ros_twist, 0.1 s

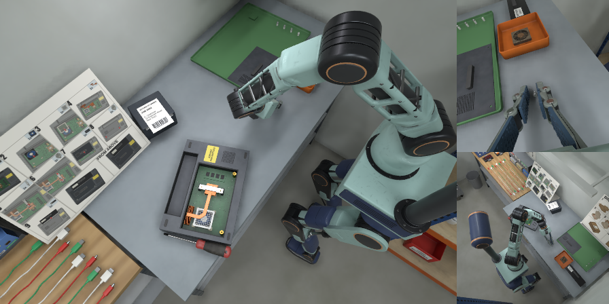R 426 -22 33, -4 -71 -70, -100 5 0, 17. Base. Camera 177 574 884, 27 -36 -89, -79 -61 0

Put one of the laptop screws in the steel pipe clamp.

twist: {linear: {x: -0.006, y: 0.001, z: -0.025}, angular: {x: -0.01, y: 0.00, z: 0.08}}
gripper: {position: 0.017}
cmd_vel: {linear: {x: 0.000, y: 0.000}, angular: {z: 0.00}}
